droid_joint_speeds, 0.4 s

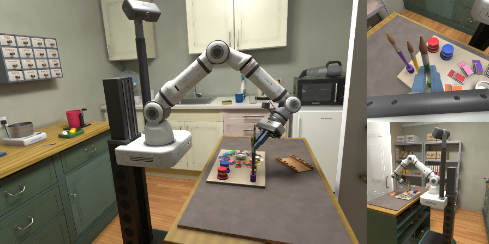R joints -4 46 90 -28 89 155, 529 -74 144, -58 -50 -64, -65 76 0, 8. Torso joints 560. Base. Camera 586 -1019 486, -35 91 -24, 94 34 -7

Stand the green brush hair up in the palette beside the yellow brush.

[0.00, 0.03, 0.02, 0.00, -0.05, 0.02, 0.94, 0.000, 0.000, 0.000, 0.000]
